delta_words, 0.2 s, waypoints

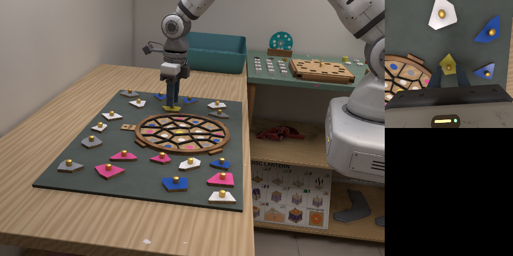R -33 405 1157, 0 100 0, 28 0 96, 32. Camera 447, 3 39 92, 100 -7 0

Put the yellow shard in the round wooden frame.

R down 10 tipaway 0 close 32
